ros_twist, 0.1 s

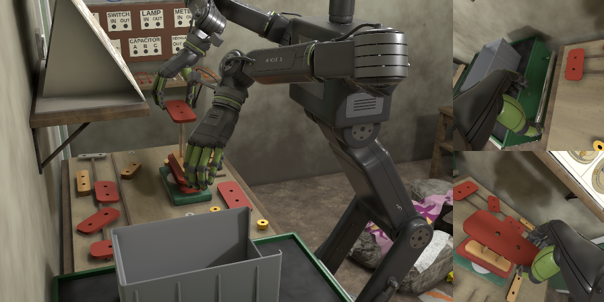R 461 -41 234, 0 3 -100, 100 5 0, 49, tips 17 17 124, 20 81 125, 4 81 125, -12 78 122, -28 87 109. L 471 291 185, -1 0 -100, -76 -64 1, 78, tips 15 0 124, 21 -93 125, 4 -93 125, -12 -94 121, -27 -94 107. Base. Camera 701 1181 630, -27 -88 -40, -95 30 -1

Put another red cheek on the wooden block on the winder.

right_twist: {linear: {x: 0.002, y: 0.004, z: -0.014}, angular: {x: 0.00, y: 0.00, z: 0.00}}
right_gripper: {position: 0.035}
right_thumb: {thumb_x: 0.000, thumb_y: 0.000, thumb_z: 0.000}
right_index: {index_x: 0.000, index_y: 0.000, index_z: 0.000}
right_middle: {middle_x: 0.000, middle_y: 0.000, middle_z: 0.000}
right_ring: {ring_x: 0.000, ring_y: 0.000, ring_z: 0.000}
right_little: {little_x: 0.000, little_y: 0.000, little_z: 0.000}
left_twist: {linear: {x: 0.000, y: 0.000, z: 0.000}, angular: {x: 0.00, y: 0.00, z: 0.00}}
left_gripper: {position: 0.079}
left_thumb: {thumb_x: 0.000, thumb_y: 0.000, thumb_z: 0.000}
left_index: {index_x: 0.000, index_y: 0.000, index_z: 0.000}
left_middle: {middle_x: 0.000, middle_y: 0.000, middle_z: 0.000}
left_ring: {ring_x: 0.000, ring_y: 0.000, ring_z: 0.000}
left_little: {little_x: 0.000, little_y: 0.000, little_z: 0.000}
cmd_vel: {linear: {x: 0.000, y: 0.000}, angular: {z: 0.00}}
